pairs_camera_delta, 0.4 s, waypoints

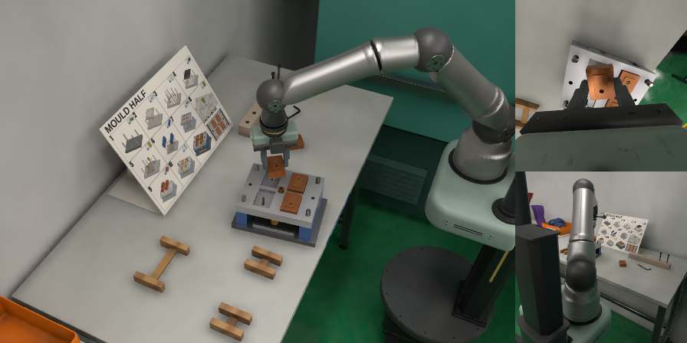R 46 -23 1381, 5 68 73, 99 -13 5, 44. Base. Camera 1991, 0 -70 -72

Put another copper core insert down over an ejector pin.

position x=-31 y=+53 z=-44 rotation rx=+0.8 ry=+16.1 rz=+17.0 grip=-10 | base forward=+0 left=+0 turn_left=+0.0
